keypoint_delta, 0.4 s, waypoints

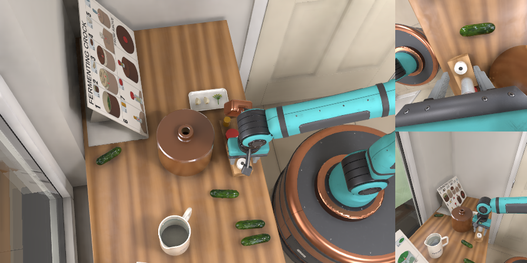R 188 1342 528, 0 100 0, -100 0 -9, 58. Camera 2224, 3 91 42, 100 -4 0

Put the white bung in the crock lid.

R501533502
